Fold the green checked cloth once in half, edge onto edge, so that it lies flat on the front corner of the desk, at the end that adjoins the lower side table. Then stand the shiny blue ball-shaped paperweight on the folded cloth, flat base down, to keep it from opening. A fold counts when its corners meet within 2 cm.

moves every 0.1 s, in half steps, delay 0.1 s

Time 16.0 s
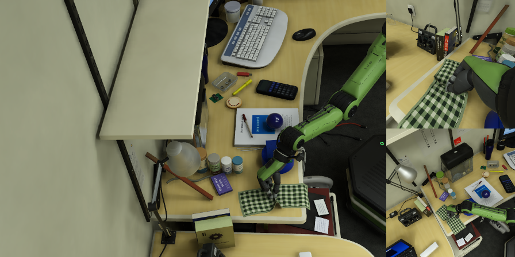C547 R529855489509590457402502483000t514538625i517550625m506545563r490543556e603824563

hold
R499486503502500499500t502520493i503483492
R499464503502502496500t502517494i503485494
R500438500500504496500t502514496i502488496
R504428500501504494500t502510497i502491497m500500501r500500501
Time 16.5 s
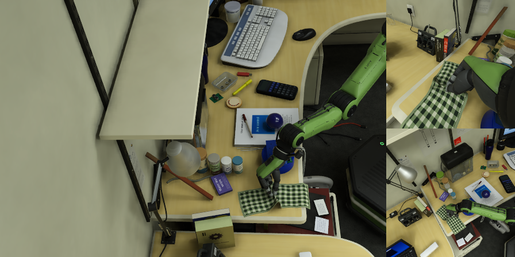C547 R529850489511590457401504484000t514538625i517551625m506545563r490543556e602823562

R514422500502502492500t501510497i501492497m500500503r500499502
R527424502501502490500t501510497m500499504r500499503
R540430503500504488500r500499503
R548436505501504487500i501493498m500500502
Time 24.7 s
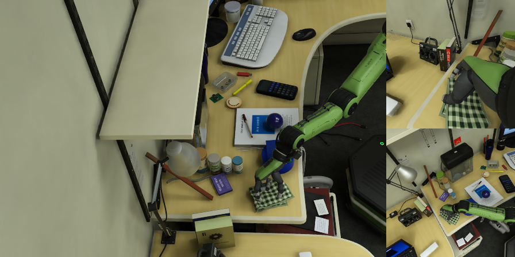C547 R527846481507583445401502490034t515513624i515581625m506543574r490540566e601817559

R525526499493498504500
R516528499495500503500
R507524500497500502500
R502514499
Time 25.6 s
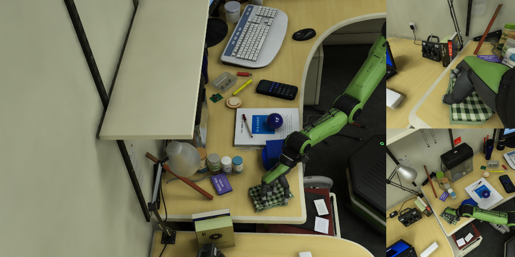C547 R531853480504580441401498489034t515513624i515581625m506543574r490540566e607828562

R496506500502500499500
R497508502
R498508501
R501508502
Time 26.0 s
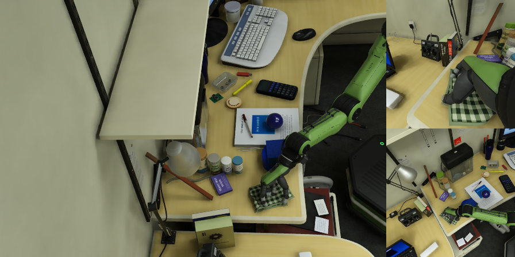C547 R531854481505581441401498489034t515513624i515581625m506543574r490540566e607828562

R500508500
R500508500
R500508500
R500510500
R500512500
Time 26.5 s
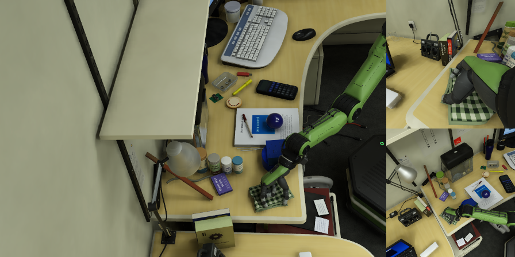C547 R531855481505581441401498490034t516513624i515581625m506543574r490540566e607828562

R499502498t498500501
hold
R498502501
Rt498500500
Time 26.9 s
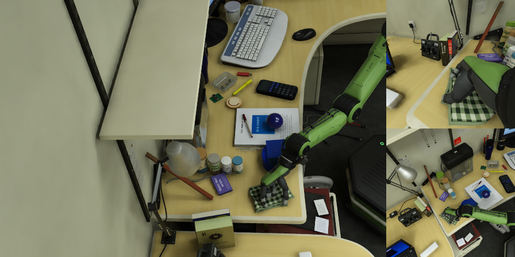C547 R531855480505581441401498489033t516514625i515581625m506543574r490540566e607828562

Rt498499500
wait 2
R500504500501502497500t497499499
R502506499502502492500
hold
Rt498498500
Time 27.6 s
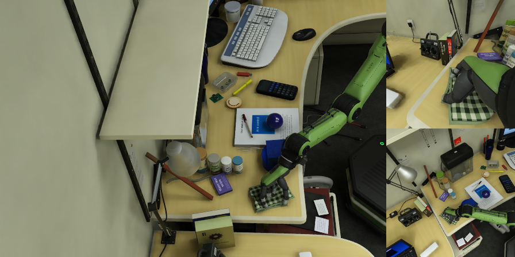C547 R531855480506581442400501491033t515514624i515581625m506543574r490540566e606827561

R500506500
hold
Ri499499501
hold
Rt500497500i499501500
R499506498t501489500i499511500
R496506498502500499500t501480500i499521499
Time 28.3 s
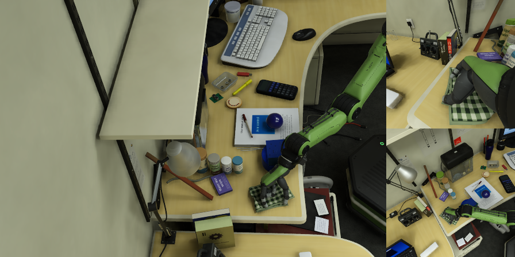C547 R531855480506581442400501491036t514511624i515581626m506543574r490540566e606826561

R494506499i499522498
R494506499t500493500i499515497
R494506499
R494504499503500498500t501507501i500491502m500500499
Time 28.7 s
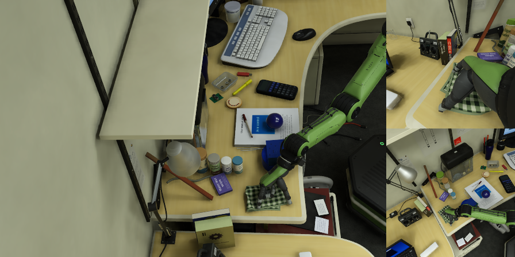C547 R530856480506581442400501491065t515494625i515604624m506543574r490540566e605825561

R493502500t500515502i500480504m500500497r500500497
R493504497t501523502i501472504
R496506498t500516501i500479502m500500497r500500497
R496508498t500506500i500490500m500500497r500500497
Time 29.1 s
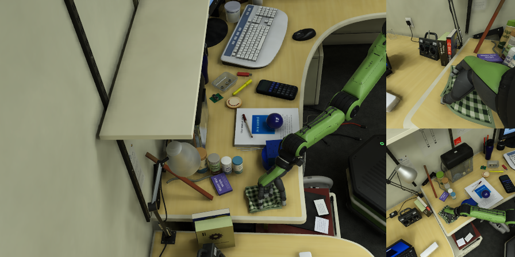C547 R528855480506582443400501491037t516512627i516585628m506543572r490540563e604822560

R494508499503500498500t499497499i499500499m500500497
R494508499t500492499i499506499m500500497r500500497
Rt500501498i499495497m500500497r500501497
R497508499t500506498i499495498m500500497
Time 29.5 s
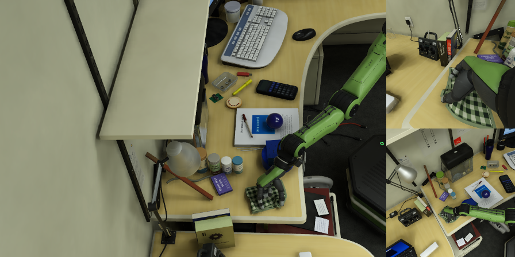C547 R527855480507582444400501490037t515510626i516581627m506544568r490540560e603820560

R497508499t500506499i499496499m500501498r500501499
Rt499504499i499498500m500500501r500500501
Rm500500503r500500502
Rm500500503r500500503
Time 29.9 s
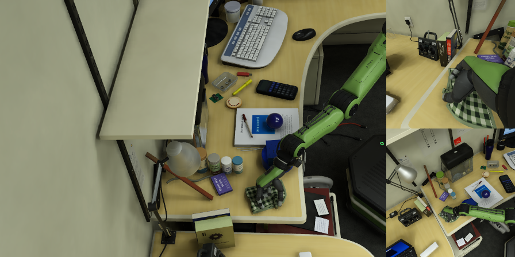C547 R527855480506582444400501491028t515517624i516576625m506544566r490541559e602819559

Rm500500503r500500503
Rm500500503r500499503
hold
R503504501m500500502r500500502
R503500501t500499500i499501500m500500502r500500502
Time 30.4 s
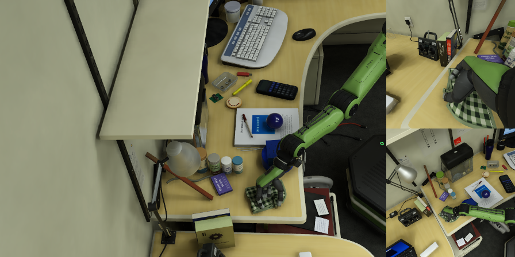C547 R526855479506582444400501491027t515518624i516576625m506544571r490540563e602819559

R500492500t500497500i499502500m500500503r500500503
R500484500i499503500
R500470500
R503462501503498501500i500501500
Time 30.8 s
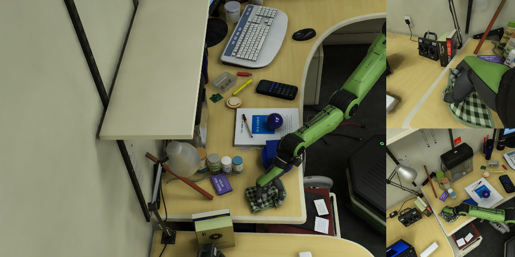C547 R527853480507583444400502491030t515516624i515578625m506544574r490540566e602819559

R512460511504494502500
R526466526507494503500
R535476537507494503500
R539482539507494503500
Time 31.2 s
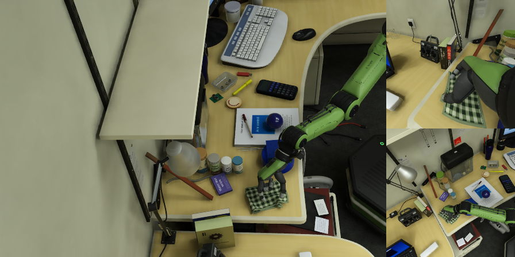C547 R529846483507584447401501488031t515515624i515578625m506544574r490541566e604823561

R538490538
R533492534504496502500
R529492527504496502500
R524492523503496501500
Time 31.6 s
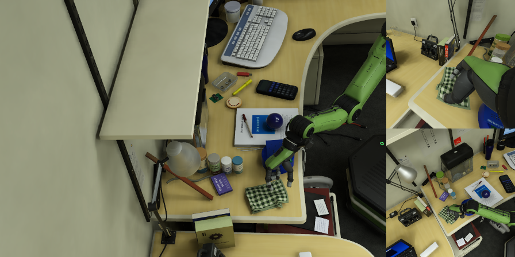C547 R537843491507586450401499485031t515515624i515578625m506544574r490541566e608832565

R516496514503498501500
hold
R502500499
hold
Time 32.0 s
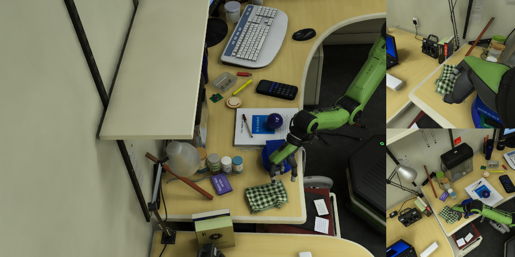C547 R540842495507587452401499483031t515515624i515578625m506544574r490541566e610835566

hold
hold
R488512500504498500500t500506500i500494500
R479526501507498500500t500501500i500498500
R478536502508498502500t501512498i501488498m500500499r500500499
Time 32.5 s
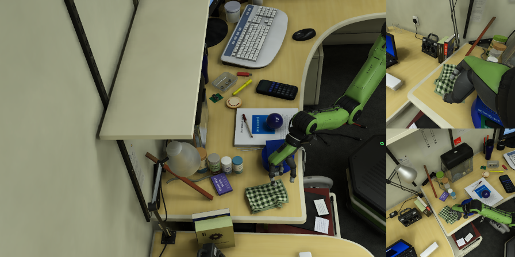C547 R539844495507588454402499482027t515518624i515576625m506544574r490541566e609835566

R483536503507496503500t500502500i500497500m500500501r500499500
R489532502506496501500t500502501i500496501m500500501
R497528502504498500500t499501501i499498501
R498516501
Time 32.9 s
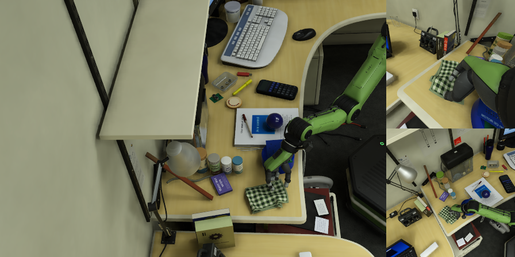C547 R536851495508590458402499480021t515522624i515571626m506543575r490540566e608834567

Rt500505499i500493498r500501500
Rt502519495i503480494m500500497r500501498
Rt500501500i500501500m500500499r500501500
Rt500504500i500498500m500500499r500500499
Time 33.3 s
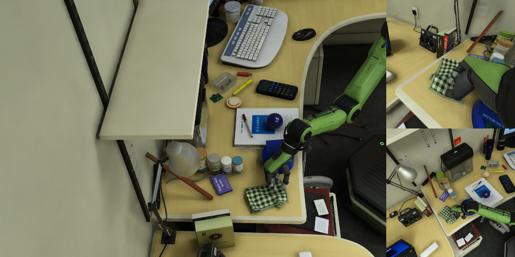C547 R536853495508591458402499480001t516534622i517556622m506544573r490541565e608834567

Rt499491503i498511503m500500502r500500501
Rt500495501i499506501m500500501
hold
R500502500
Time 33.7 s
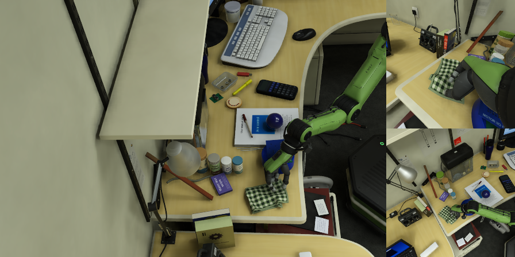C547 R535852495508591458402499480013t515527624i515566625m506544574r490541566e608834567

R500506500501498502500
R501510502
R501508502
R500508500
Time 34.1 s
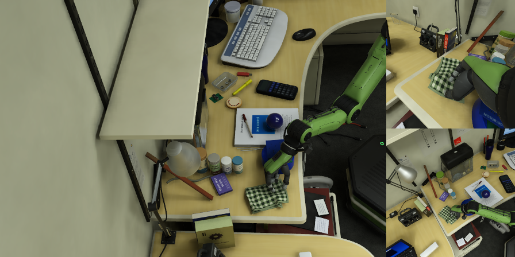C547 R536854495508591459402499479015t515526624i515567625m506544574r490541566e608835567

R500508500
R500510500
R500508500
R500512500
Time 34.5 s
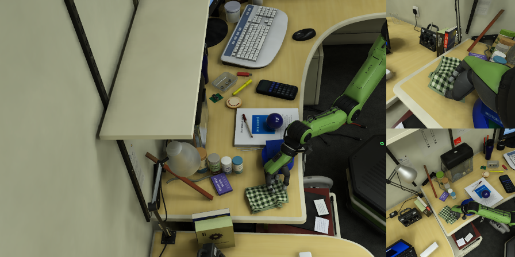C547 R536855495507591459402498479015t515526624i515567625m506544574r490541566e609835568

R500516500
R499502498
Rt499499501
hold
R501502502
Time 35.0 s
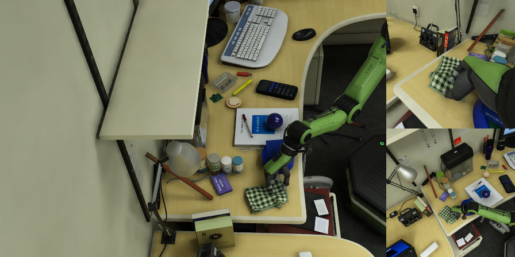C547 R535855495508591459402499479015t515526624i515567625m506544574r490541566e608835567

hold
hold
R498504501502500499500
R498504501504500495500
hold
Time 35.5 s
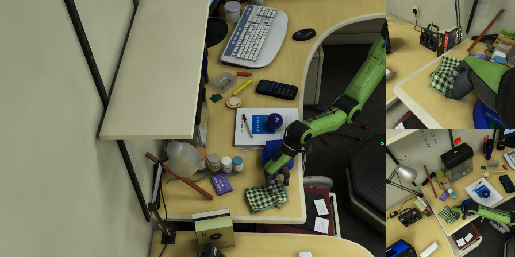C547 R535855495508591459402499479014t516526625i515567625m506544574r490541566e608835567

R500504500t498498500
R500504500
hold
Rt499504500i500497500
R500506500t499505500i500496500
R502508499
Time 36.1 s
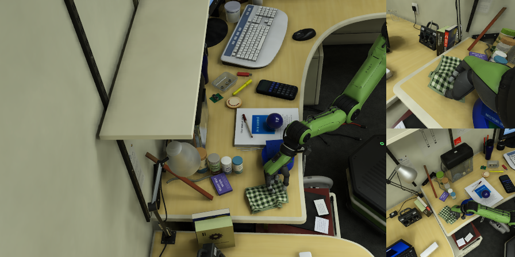C547 R535855495509591460402501479014t516526625i515567625m506544574r490541566e608834567

R502510499t499506499i500496500
R502510499t499506499i500496500
R502510499499500498500i500496500
R504510500t499504500i500495500
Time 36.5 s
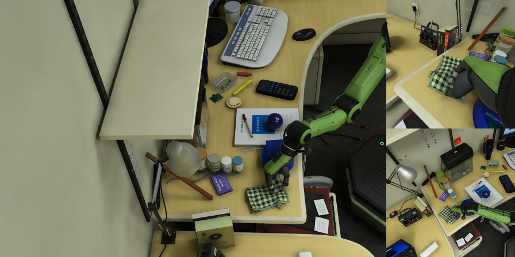C547 R536855495510591460402501479007t516531624i515562625m506543574r490541566e608834567

R506510499499500498500t500503500i501495500
R506510499t500503500i501495500
R506508499t500504500i501494500
R506508499501500497500i500495500
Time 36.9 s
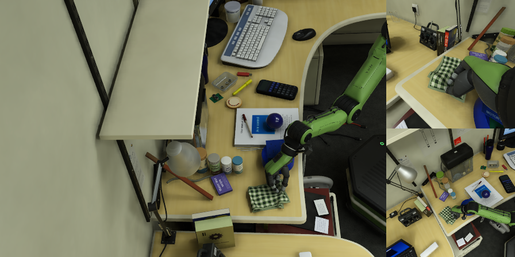C547 R537855495509591459402501480000t515536624i516557626m506543574r490541566e609835567

R506508499t500503500i501494499
Rt500504500i501494498
R503508498i501494498
R503510498t499500500i500497499
